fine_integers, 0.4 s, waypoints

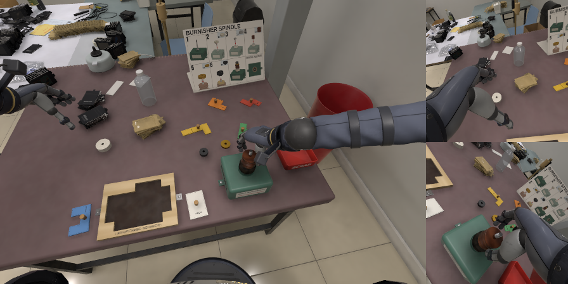R 475 -109 175, 0 0 -100, 78 63 0, 56, tips 15 11 124, 24 82 126, 6 82 125, -10 40 66, -21 39 59. L 521 420 308, 18 -38 -91, -90 -43 0, 96, tips 15 12 123, 21 -106 124, 4 -106 125, -13 -107 122, -28 -104 102. Base. Head 2 53. Camera 125 2 711, 60 2 -80, 3 -100 0
47469,-10935,17542,-13540,-28314,56,5619,1511,1118,12438,2401,8238,12553,649,8238,12541,-959,3996,6614,-2106,3899,5942,52090,42005,30812,24168,-15225,5353,9600,1508,1200,12308,2108,-10565,12424,399,-10619,12530,-1253,-10690,12154,-2813,-10437,10222,0,0,0,268,9311

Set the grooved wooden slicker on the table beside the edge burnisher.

47374,-10934,16817,-13545,-28335,55,2958,1515,1983,12444,2322,7686,12528,652,7585,12523,-966,4031,6582,-2082,3897,5940,52011,42040,30825,24169,-15226,5361,9600,1508,1200,12308,2108,-10565,12424,399,-10619,12530,-1253,-10690,12154,-2813,-10437,10222,-7,0,-2,257,9287
